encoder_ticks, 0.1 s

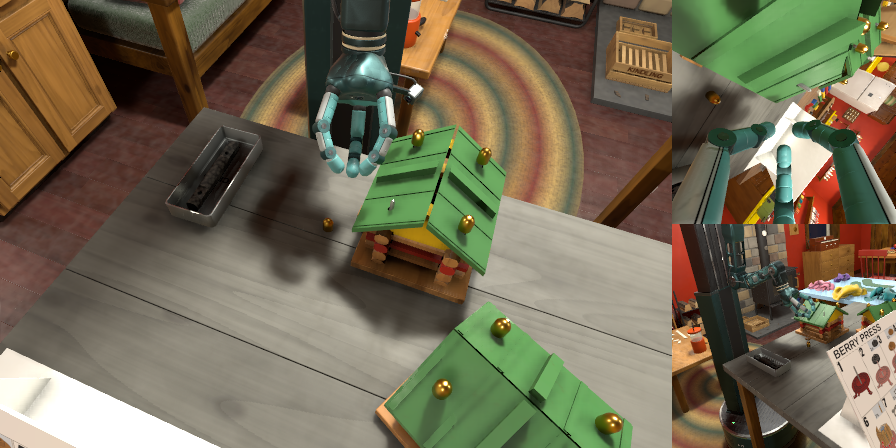R joints 14 -16 125 2 -93 0, 425 -78 158, 82 -17 -55, 53 -15 83, 24, tips 0 -21 152, 17 10 152, -18 10 152. Torso joints 790. Base. Camera 818 -150 590, -56 8 -82, 10 99 2
2209,1871,3470,2071,991,2045,24,0,-21,152,17,10,152,-18,10,152,790,0,0,2048

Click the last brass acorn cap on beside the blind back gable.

2148,1916,3415,1873,941,1900,25,0,-20,152,17,10,152,-17,10,152,790,0,0,2048
